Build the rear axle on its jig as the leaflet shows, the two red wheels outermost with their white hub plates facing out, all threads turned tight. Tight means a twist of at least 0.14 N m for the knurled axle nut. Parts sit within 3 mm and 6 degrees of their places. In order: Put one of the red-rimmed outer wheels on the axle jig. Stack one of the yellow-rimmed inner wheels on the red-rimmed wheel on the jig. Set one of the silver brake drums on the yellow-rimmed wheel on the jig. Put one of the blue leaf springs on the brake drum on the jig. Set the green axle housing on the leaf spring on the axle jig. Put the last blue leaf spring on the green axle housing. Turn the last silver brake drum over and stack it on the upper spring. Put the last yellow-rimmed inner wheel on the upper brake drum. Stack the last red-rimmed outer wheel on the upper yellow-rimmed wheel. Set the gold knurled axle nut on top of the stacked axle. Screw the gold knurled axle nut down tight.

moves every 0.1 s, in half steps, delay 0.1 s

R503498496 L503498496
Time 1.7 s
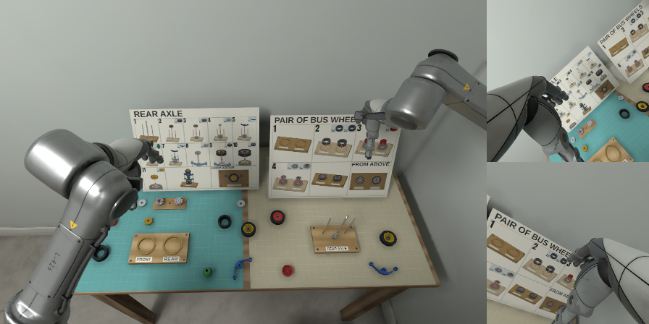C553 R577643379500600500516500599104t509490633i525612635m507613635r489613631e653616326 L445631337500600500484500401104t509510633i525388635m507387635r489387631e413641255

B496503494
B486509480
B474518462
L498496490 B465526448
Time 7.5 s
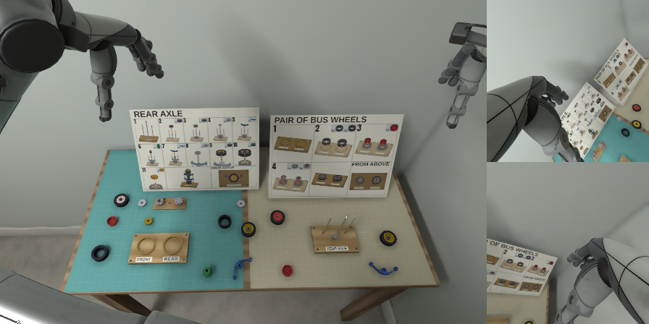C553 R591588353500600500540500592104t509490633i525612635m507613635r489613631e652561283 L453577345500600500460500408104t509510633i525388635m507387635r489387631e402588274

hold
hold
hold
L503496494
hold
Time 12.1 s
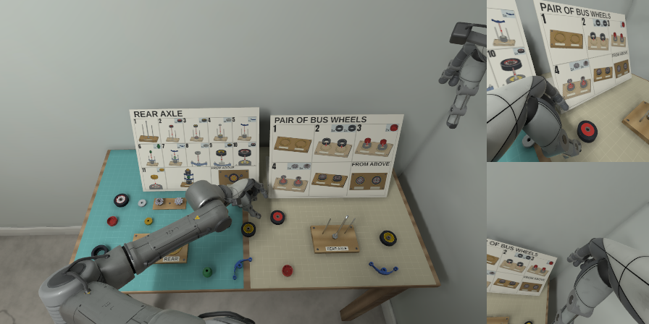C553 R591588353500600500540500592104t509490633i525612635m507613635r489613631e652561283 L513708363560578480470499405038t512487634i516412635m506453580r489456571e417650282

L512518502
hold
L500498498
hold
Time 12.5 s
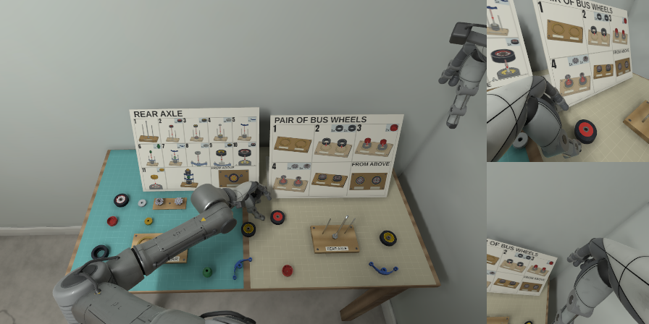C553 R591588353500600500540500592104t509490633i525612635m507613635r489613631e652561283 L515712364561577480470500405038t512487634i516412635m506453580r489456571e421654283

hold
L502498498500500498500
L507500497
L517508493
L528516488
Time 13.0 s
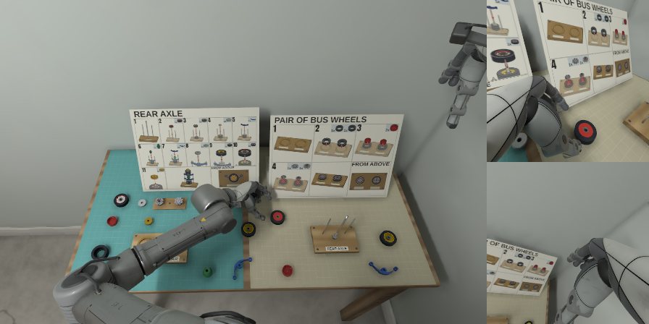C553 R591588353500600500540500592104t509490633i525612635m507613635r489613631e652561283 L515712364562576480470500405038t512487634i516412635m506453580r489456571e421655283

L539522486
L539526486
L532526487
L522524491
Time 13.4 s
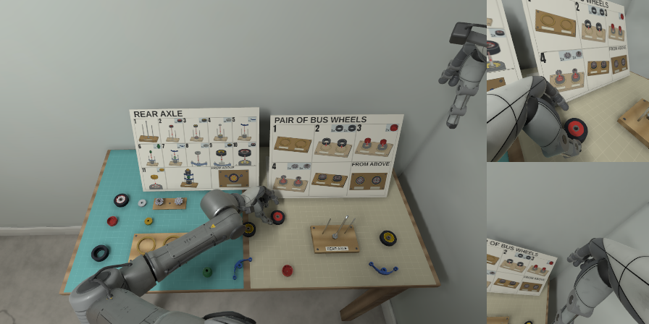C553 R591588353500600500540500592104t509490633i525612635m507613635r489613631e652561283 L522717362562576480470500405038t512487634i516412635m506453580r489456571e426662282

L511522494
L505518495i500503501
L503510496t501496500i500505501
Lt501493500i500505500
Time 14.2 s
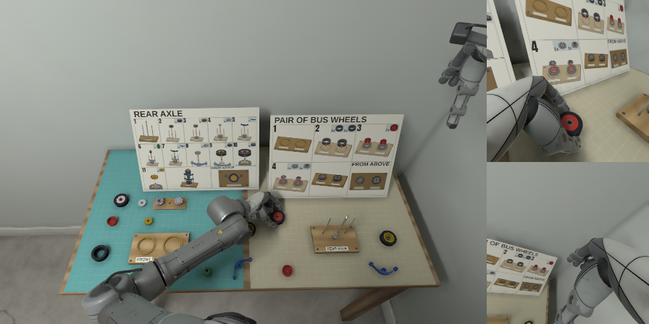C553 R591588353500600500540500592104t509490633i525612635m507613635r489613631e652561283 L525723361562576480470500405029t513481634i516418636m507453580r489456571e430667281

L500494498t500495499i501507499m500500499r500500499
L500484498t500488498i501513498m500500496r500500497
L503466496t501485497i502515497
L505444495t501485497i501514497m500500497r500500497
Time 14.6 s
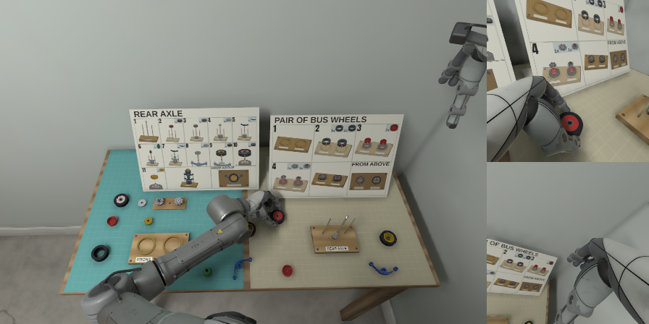C553 R591589353500600500540500592104t509490633i525612635m507613635r489613631e652561283 L525721361562576480470500405028t514480634i517421636m507453578r489456569e429666281

L509424493500502500500t501483497i501517497m500500497r500500497
L522408491500508500500t501483497m500500497r500500497
L536404487500514500500t501483497m500500497r500500497
L551408482500520500500t501483497m500500497r500499497
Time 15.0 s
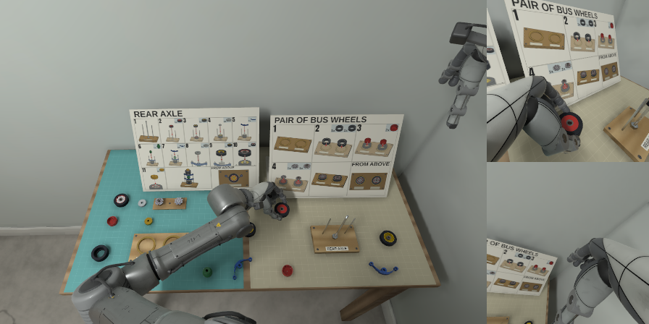C553 R591588353500600500540500592104t509490633i525612635m507613635r489613631e652561283 L528704360561576479467500406027t514480634i516421636m507453574r489456566e426662283

L564414475500524500500t501485498i502515497m500500497r500499497
L571420470500526500500t501486498m500500497r500499497
L576426469500528500500t501487498i502514497m500500497
L582432468500530500500t501487498i502513497m500499497r500499498
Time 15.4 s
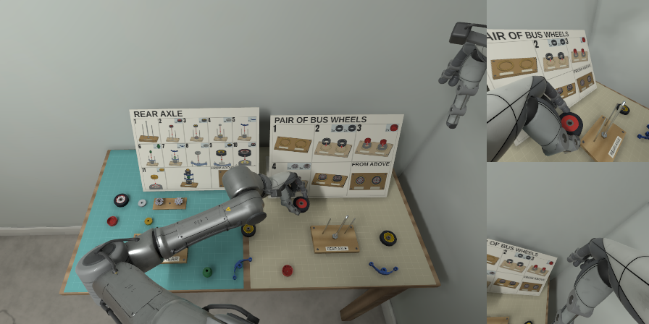C553 R591588353500600500540500592104t509490633i525612635m507613635r489613631e652561283 L541687354556577469451500413027t514480634i516421636m507453570r489455562e427655295

L584444466500530500500t501488498i502512498
L584464466500528498500t501486498i502513498r500498499
L580480468498524498500t501483497i502515497
L571494472498520500500t501483497i501516497
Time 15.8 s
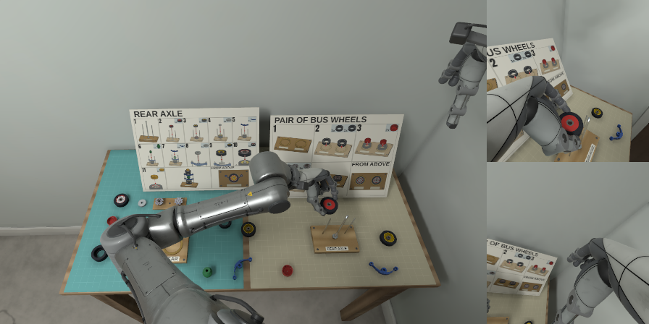C553 R591588353500600500540500592104t509490633i525612635m507613635r489613631e652561283 L558678348549577458435500424028t514480634i517421636m507452568r489454560e436652309

L558502477500516500500t501484497
L541504482500512500500t501485497
L526502488500508500500t501486498i502515497
Lt501487498i502514497
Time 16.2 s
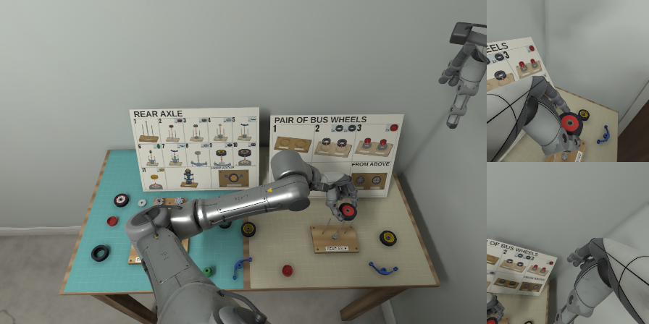C553 R591588353500600500540500592104t509490633i525612635m507613635r489613631e652561283 L569678343543577452427499432028t514480634i516421636m507452568r489453560e446655316

L503498494t500487498i501513497
L501498496t501486498
Lt501484497i501515497
Lt501483497i502516497
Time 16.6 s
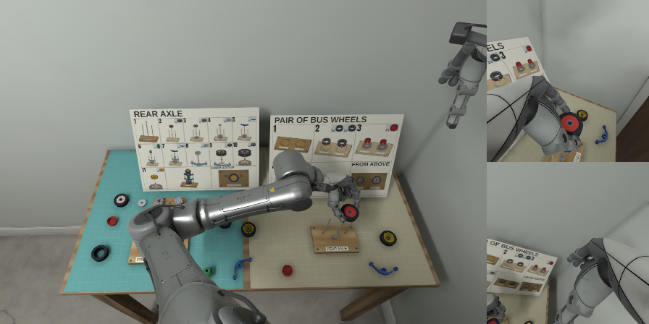C553 R591588353500600500540500592104t509490633i525612635m507613635r489613631e652561283 L570678343543576452426499433028t514480634i516421635m507452568r489453560e448655316

Lt501483497
L500500498t501483497
Lt501483497
Lt501484497
L500498498t501484497
Lt501484497
Lt501484497
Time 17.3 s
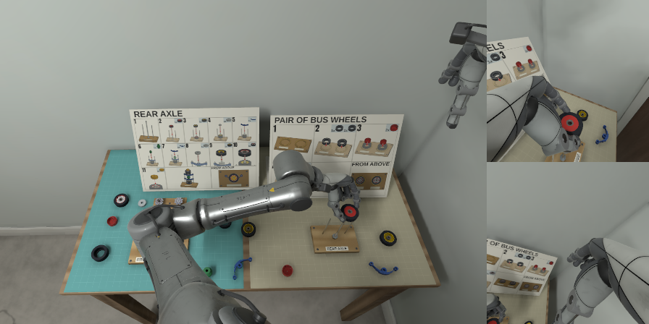C553 R591588353500600500540500592104t509490633i525612635m507613635r489613631e652561283 L570679343543576452426500432028t514480634i516421636m507452568r489453560e448655316

L503504496t501484497
L503514496t501484497
L503520496t501484497
L503520496t501484497
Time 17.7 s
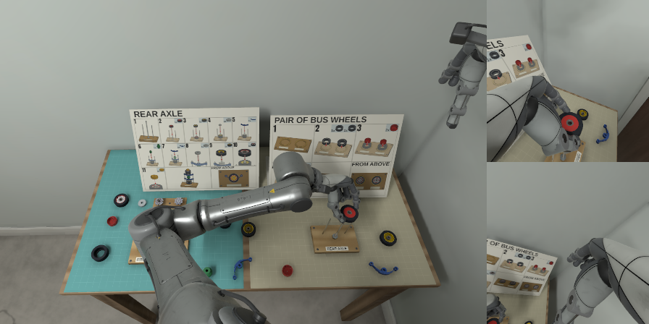C553 R591588353500600500540500592104t509490633i525612635m507613635r489613631e652561283 L570681343543576452426499432028t514480634i516421636m507452568r489453560e448656316

L503532496t501484497
L500548498t501484497i502515497
L500566498t501484497
L500578498t501484498
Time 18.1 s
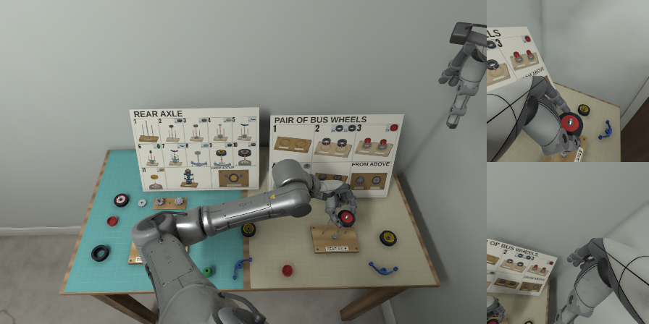C553 R591588353500600500540500592104t509490633i525612635m507613635r489613631e652561283 L570689343543576452426499433028t513480634i517421636m507452568r489453560e449659314

L503584496t501483497
L501586496502498500500t501483497i501516497
L500576498t501484497i501515497
L501564496t501484497
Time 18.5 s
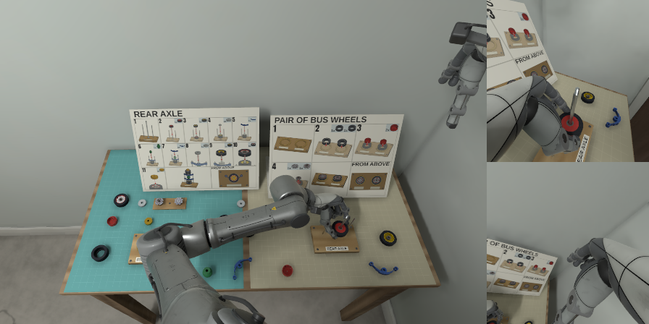C553 R591588353500600500540500592104t509490633i525612635m507613635r489613631e652561283 L570707343543576452426500432028t513480634i516421636m507452568r489453560e451665309

L503546496t501485498i502514497
L500530498t500488498i501512498
L500516498t500495499i500505499
L500508498t500499500i500499500
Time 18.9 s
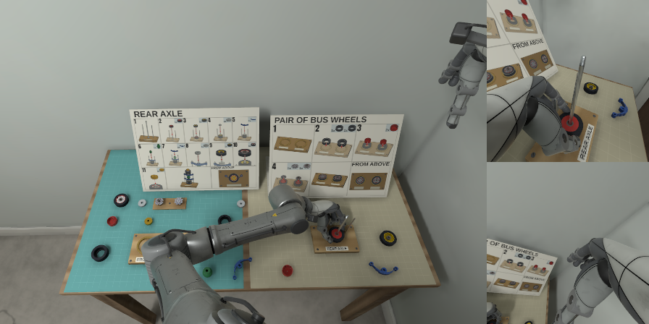C553 R591588353500600500540500592104t509490633i525612635m507613635r489613631e652561283 L570717343543577453427500432028t513481634i516421636m507452568r489453560e453668306

Lt500501500
Li500499500
Lt500501500i500499500
Lt500502500i500498500
Lt499505500i500493500m500501503r500501502
Lt499506500i500493500m500501506r500502506
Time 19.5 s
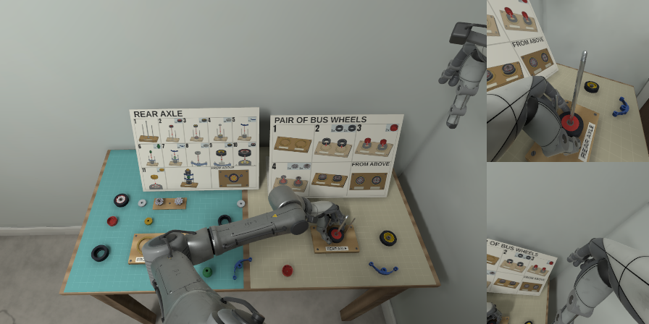C553 R591588353500600500540500592104t509490633i525612635m507613635r489613631e652561283 L570717343543577453427500432032t513483634i516419636m507452568r489453560e453669306

Lt500503500m500500506r500503507
Lm500500507r500502507
L493490505t500499500m500500506r500501505
L483480518m500501505
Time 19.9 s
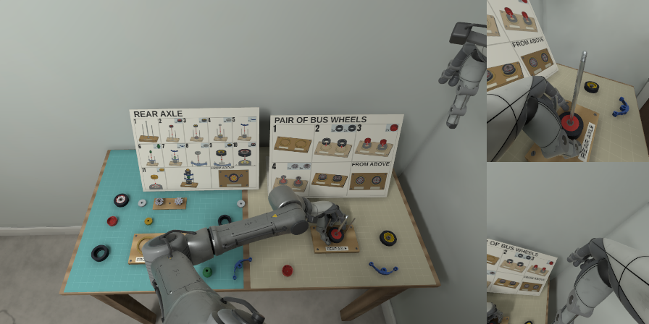C553 R591588353500600500540500592104t509490633i525612635m507613635r489613631e652561283 L570717343543577453427500432039t512488634i516412636m507452575r489456567e453669306

L469466534m500500503r500500502
L457456546
L456448550500502500500
L460444549
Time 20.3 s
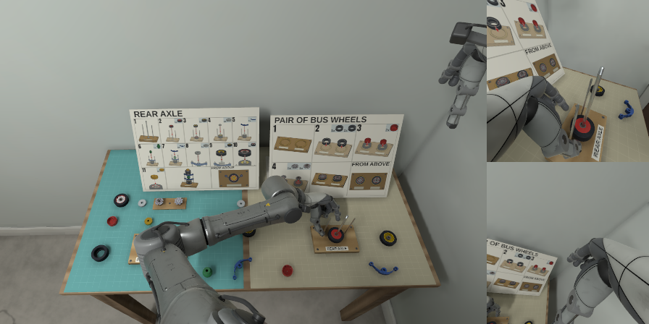C553 R591588353500600500540500592104t509490633i525612635m507613635r489613631e652561283 L564711350544577453427500432038t512487634i516412636m507453580r489456571e448662310

L484436536500506500500
L515430519500512500500
L546422505500516500500
L563414498500518500500
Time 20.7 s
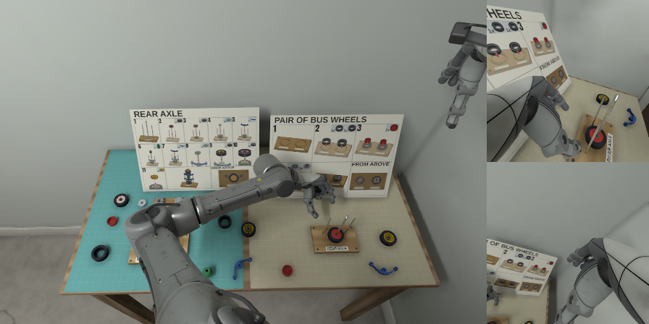C553 R591588353500600500540500592104t509490633i525612635m507613635r489613631e652561283 L560699358542577451424500435039t512487634i516412636m507453580r489456571e447653317

L578422492500520500500
L587440489500524500500
L589476489500524500500
L590514492500524500500
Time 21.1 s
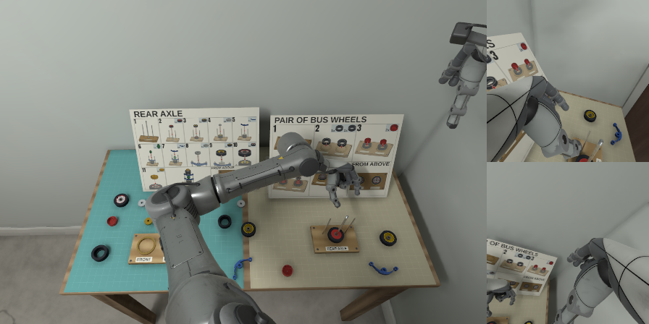C553 R591588353500600500540500592104t509490633i525612635m507613635r489613631e652561283 L575684357534576445415500448039t512487634i516412636m507453580r489456571e459649328

L588548491500522500500
L582570490502520500500
L578580490502520500500
L574580489502518500500
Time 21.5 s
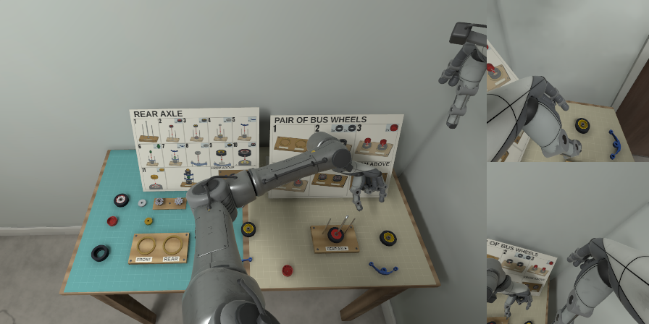C553 R591588353500600500540500592104t509490633i525612635m507613635r489613631e651561283 L593692355524576440407500463039t512487634i516412636m507453580r489456571e481652333

L568572490502516500500
L558562493502514500500
L541546494504510501500
L527530494
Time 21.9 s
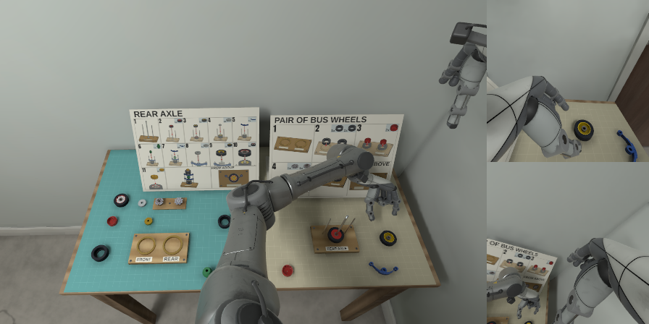C553 R592588353500600500540500592104t509490633i525612635m507613635r489613631e651561283 L608708354516576437403500476039t512487634i516412636m507453580r489456571e504656332

L513514496502502500500
hold
hold
hold
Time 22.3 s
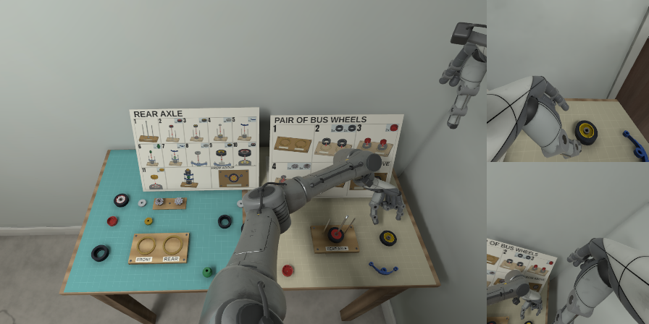C553 R592588353500600500540500592104t509490633i525612635m507613635r489613631e651561283 L611712353514576437402500479039t512487634i516412636m507453580r489456571e511656330

hold
L500498498
L501500494
L503508480
L505516466
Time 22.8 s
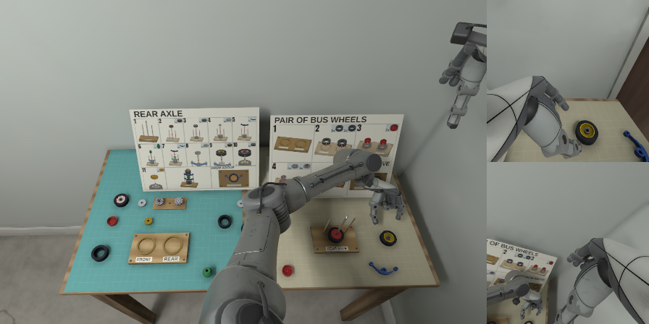C553 R592588353500600500540500592104t509490633i525612635m507613635r489613631e652561283 L611712353514576437402500478039t512487634i516412636m507453580r489456571e510656330

L507524457
L506526458
L507526467
L506524477
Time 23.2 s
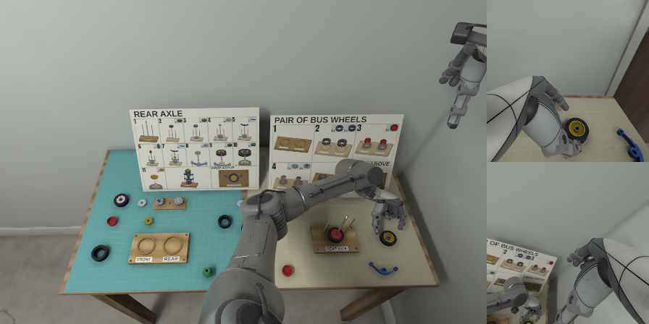C553 R592588353500600500540500592104t509490633i525612635m507613635r489613631e652561283 L613717346514576437402500478039t512487634i516412636m507453580r489456571e509660327

L502522484
L499518492i500503500
L499510496t501496500i500506500
Lt501493500i500505500
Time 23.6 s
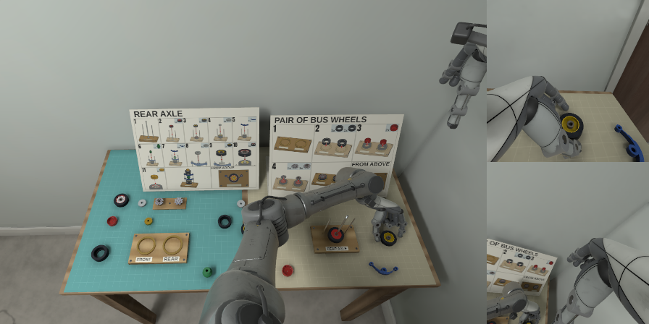C553 R592588353500600500540500592104t509490633i525612635m507613635r489613631e652561283 L614722343514576437402500478038t512487634i516412636m507453580r489456571e510663325

L498502498t502491500i500505500
Lt502491500i500505500
Lt500499500
Lt500494499i501510499m500500498r500500498
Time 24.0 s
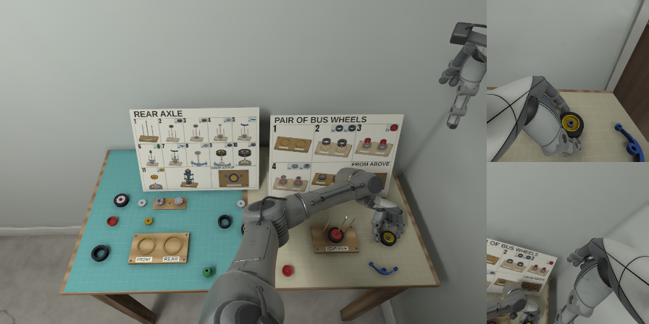C553 R591588353500600500540500592104t509490633i525612635m507613635r489613631e651561283 L613723343513576437402499478031t513483634i516419636m507453580r489456571e510663325

L501496496t501487498i502515497m500500496r500500497
L501484496t501484497i502515496r500500497
L496466497500498498500t501482497i501515496m500500497r500500497e482490511
L484444498502494498500t501482497m500500497r500500497e459486518
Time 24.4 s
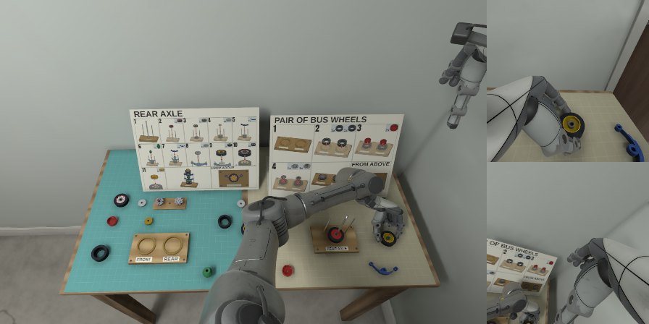C553 R592589353500600500540500592104t509490633i525612635m507613635r489613631e652561283 L614722343514576437402499478029t513483634i517423635m507453576r489456568e510663325

L468428497500490500500t501483498i501516497m500500497r500500497
L450416498500482500500t501483498m500500497r500499497
L438410499500478500500t501483498m500500497r500499497
L430408497498474500500t501484497m500500497r500499497
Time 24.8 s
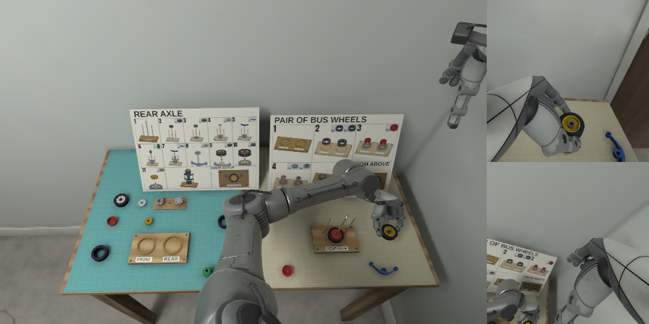C553 R592588353500600500540500592104t509490633i525612635m507613635r489613631e652561283 L608708343519577439404500470028t513482634i516423635m507453573r489456565e495660329

L428408497498474498500t501485498i502515497m500500497r500499497
L428412497498474498500t501486498i502514497m500499497
L426418497498474500500t501486498r500499498
L420432496498472500500t501487498r500499499
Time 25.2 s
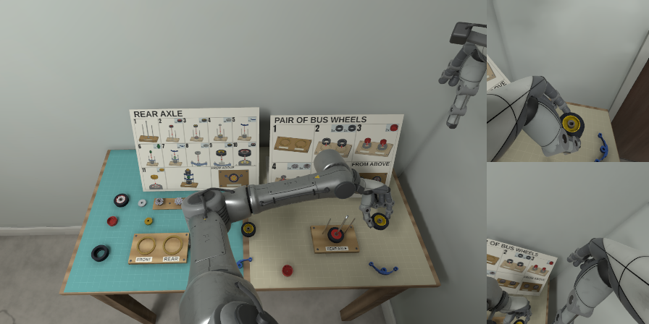C553 R591588353500600500540500592104t509490633i525612635m507613635r489613631e652561283 L593689343531577444412501453028t513482634i516423636m507452569r489455561e472656328

L418452496498474500500t501486498
L422474496498478500500t501485498
L436490498498484500500t501485498
L454500499498490502500t501485498
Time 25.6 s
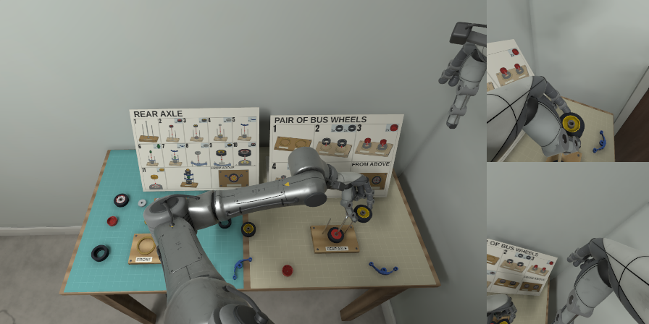C553 R591588353500600500540500592104t509490633i525612635m507613635r489613631e652561283 L576678343541577451423501437029t513482634i517423636m507452568r489454560e453653321

L472502498498494502500t501485498
Lt501485498
L498500498t501485498
Lt501485498
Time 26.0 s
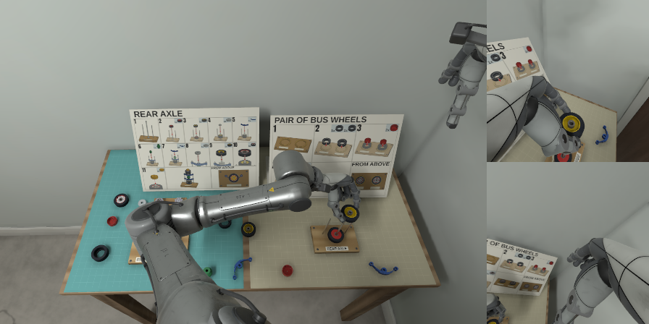C553 R591588353500600500540500592104t509490633i525612635m507613635r489613631e652561283 L570678343544576452426500432029t513482634i517423636m507452568r489454560e447653317

Lt501485498
Lt501485498
Lt501486498
L502504498t501486498
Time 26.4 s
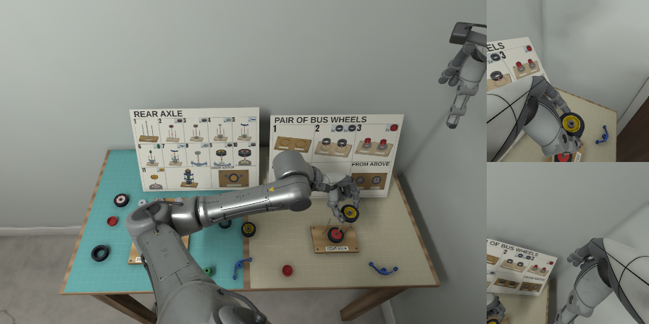C553 R591588353500600500540500592104t509490633i525612635m507613635r489613631e652561283 L569679343543576452426500433029t513482634i517423636m507452568r489454560e447652317

L504512501t501485498
L502518500t501485498
L502520498t501485498
L501526496t501485498
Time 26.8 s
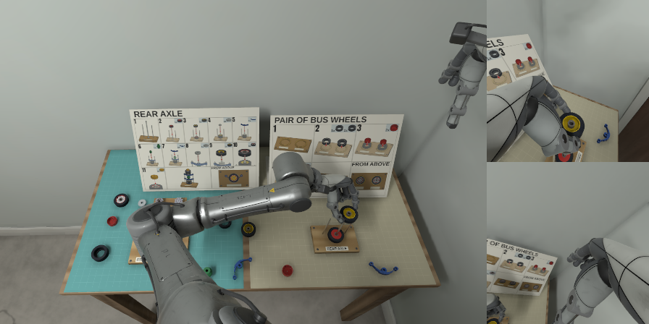C553 R591588353500600500540500592104t509490633i525612635m507613635r489613631e652561283 L570682344543576452426499433029t513482634i517423636m507452568r489454560e447653317

L501538496t501485498
L500556498t501485498
L502570498t501485498
L501580496502498500500t501486498
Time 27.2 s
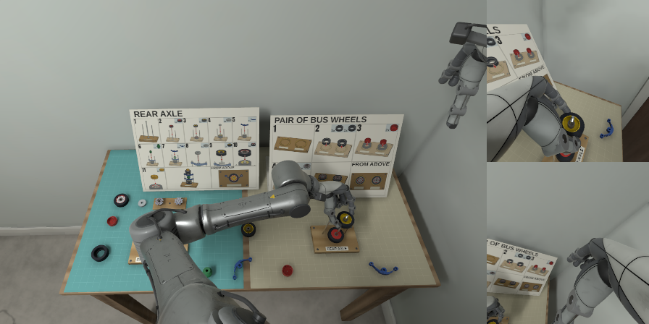C553 R591588353500600500540500592104t509490633i525612635m507613635r489613631e652561283 L570692344543576452426500433029t513482634i517423636m507452568r489454560e448657315

L501580496t501486498
L501572496t501485498i501515497
L500558498t501485498
L500542498t501485498
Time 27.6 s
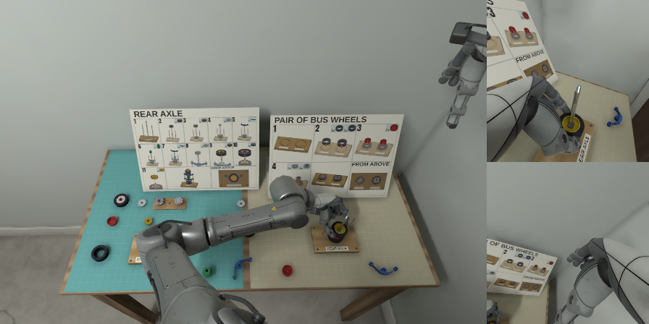C553 R591588353500600500540500592104t509490633i525612635m507613635r489613631e652561283 L570708344543576452426500432029t513482634i516423636m507452568r489454560e450663310

L500528498500500500500t501488498i502513497
L500514498t500495499i501505499
Lt500501500i500499500
L501500496
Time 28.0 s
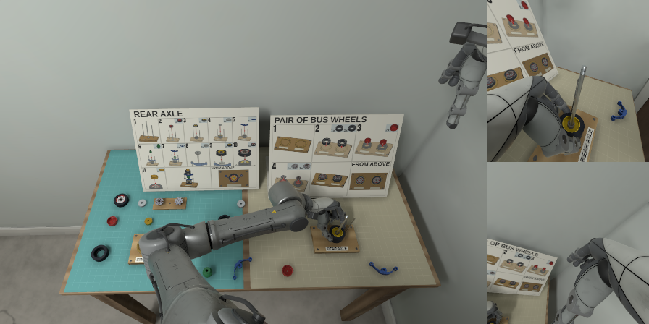C553 R591588353500600500540500592104t509490633i525612635m507613635r489613631e652561283 L570713344544576452426500432030t513483634i516423635m507452568r489454560e451665309

Li500499500
Lt500501500i500499500
Lt500502500i500498500
Lt499506500i500493500m500501502r500501502
Li500491500m500501506r500501506
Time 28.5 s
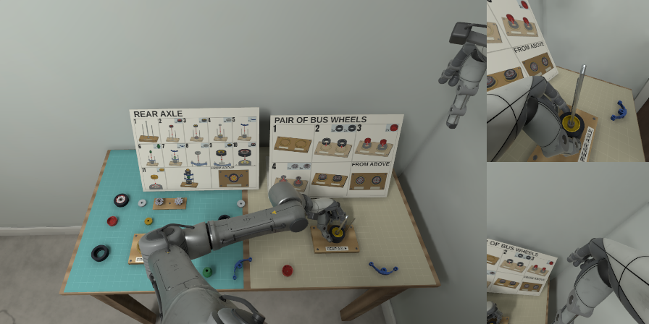C553 R591588353500600500540500592104t509490633i525612635m507613635r489613631e652561283 L570714344544576452426500432033t513485634i516420636m507452568r489454560e451666309

Lt499502500i500493500m500502508r500501507
L500498498t500499500i500497500m500501508r500501506
L493490505t500497500m500500506r500501505
L483482518r500501504
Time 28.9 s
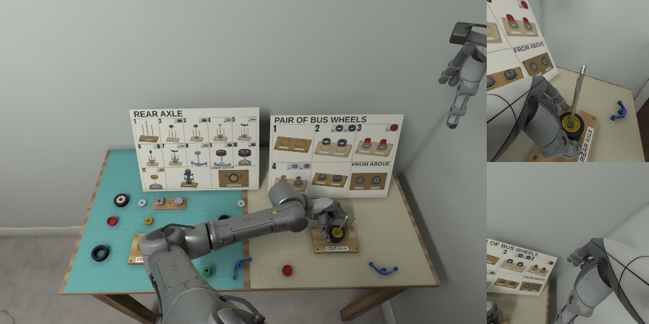C553 R591588353500600500540500592104t509490633i525612635m507613635r489613631e652561283 L570714344544576452426500432040t512489634i516412636m507454576r489455567e451666309

L471468532m500499502r500501503
L461458545
L454452548
L455454546
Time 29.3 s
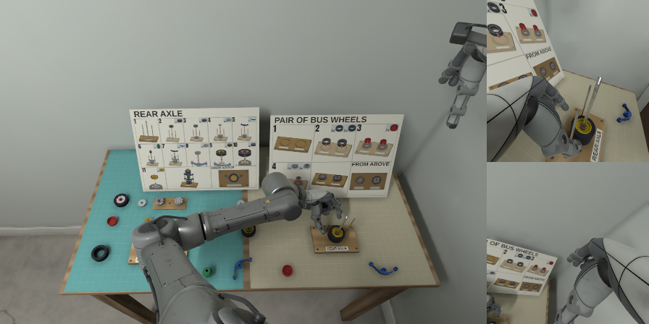C553 R591588353500600500540500592104t509490633i525612635m507613635r489613631e652561283 L564708350544576453426500432038t512486634i516412636m507453580r489456571e447659312

L466462537
L476474525
L488486512
L495492503
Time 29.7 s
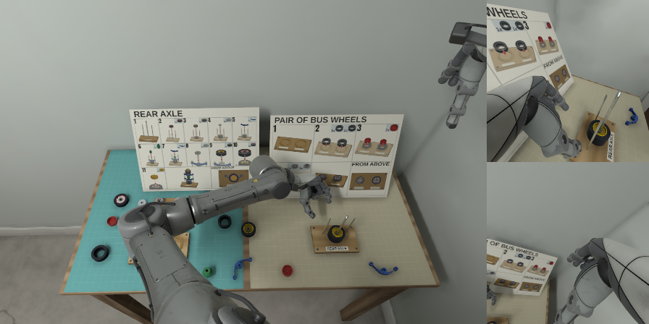C553 R591588353500600500540500592104t509490633i525612635m507613635r489613631e652561283 L556701358544576452426500432038t512486634i516412636m507453580r489457571e443651315

hold
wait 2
Lt500502500i500498500
Lt499508501i500490501
Lt497516500i500482500
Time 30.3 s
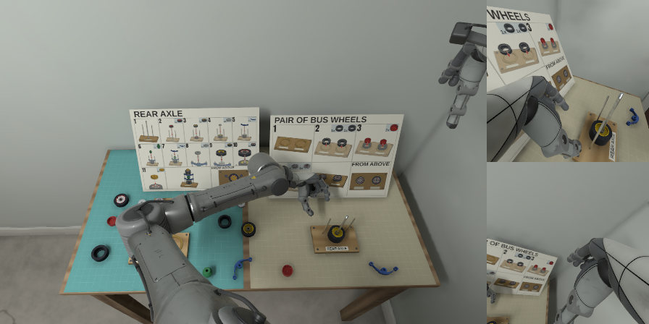C553 R591588353500600500540500592104t509490633i525612635m507613635r489613631e652561283 L555700359544576452426500432040t512487634i516411636m507453580r489457571e443650316

Lt497519499i500480498
Lt498516498i501486498
hold
hold
